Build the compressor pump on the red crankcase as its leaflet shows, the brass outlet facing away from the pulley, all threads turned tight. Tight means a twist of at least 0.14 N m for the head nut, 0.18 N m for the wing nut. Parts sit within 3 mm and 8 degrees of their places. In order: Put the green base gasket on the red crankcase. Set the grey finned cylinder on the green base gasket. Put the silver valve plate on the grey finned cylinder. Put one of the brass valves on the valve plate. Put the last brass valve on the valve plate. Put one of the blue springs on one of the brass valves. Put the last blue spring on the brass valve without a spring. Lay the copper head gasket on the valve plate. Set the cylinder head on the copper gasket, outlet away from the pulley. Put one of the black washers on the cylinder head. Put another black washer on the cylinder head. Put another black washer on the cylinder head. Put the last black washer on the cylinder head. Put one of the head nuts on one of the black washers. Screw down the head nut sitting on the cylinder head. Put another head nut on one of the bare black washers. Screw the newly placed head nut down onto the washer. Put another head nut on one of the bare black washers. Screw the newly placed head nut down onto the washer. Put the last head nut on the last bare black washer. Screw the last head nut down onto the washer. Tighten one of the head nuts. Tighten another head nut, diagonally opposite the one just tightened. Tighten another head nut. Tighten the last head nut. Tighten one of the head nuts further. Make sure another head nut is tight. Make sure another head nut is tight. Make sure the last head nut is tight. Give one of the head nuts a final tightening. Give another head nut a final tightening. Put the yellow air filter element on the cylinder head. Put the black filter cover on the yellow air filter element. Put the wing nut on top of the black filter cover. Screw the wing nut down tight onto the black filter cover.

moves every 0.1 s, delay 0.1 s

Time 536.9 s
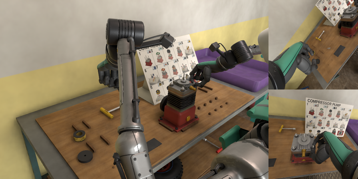C528 R562596450458590488471499596002t517535606i519559609m507545564r490542556l478542551e665568476 L492570382500600500530500405005t518468606i518438608m506456574r490460566l478461559e511571293

R502501500500506500500
R502501500500505500500
R502501500500504500500
hold
hold
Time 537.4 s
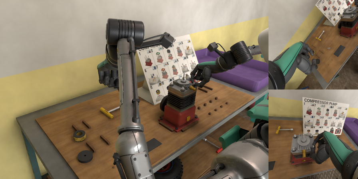C528 R562596450457590492479499598002t517535606i519559609m507545564r490542556l478542551e662567477 L492570382500600500530500405005t518468606i518438608m506456574r490460566l478461559e511571293

R502501500500502500500
R502501500500504501500
R502501500500506501500
R502502500500506500500
hold
